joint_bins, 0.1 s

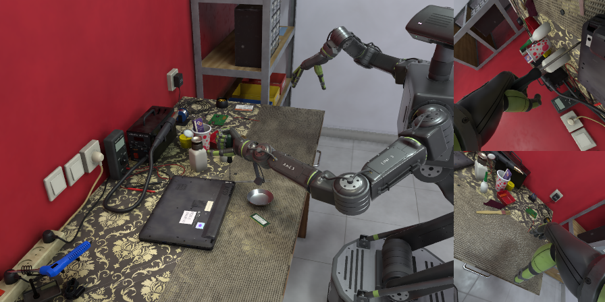R joints 79 56 -51 125 68 -101 58, 439 -225 219, 0 0 -100, 100 0 0, 96, tips 15 -12 123, 21 106 124, 4 106 125, -13 107 122, -28 104 102. L joints 65 49 -70 85 24 -7 -40, 708 236 164, 98 17 -8, -16 99 5, 0, tips 34 -44 120, 21 -42 64, 5 -40 64, -10 -37 60, -23 -38 55. Torso joints 291. Camera 284 1382 880, 26 -82 -52, -96 -29 -2

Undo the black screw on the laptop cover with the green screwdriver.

128 128 128 128 128 128 128 255 128 128 128 128 128 128 128 128 128 128 128 128 128 128 128 147 126 98 117 123 154 146 0 128 128 128 128 128 128 128 128 128 128 128 128 128 128 128 128
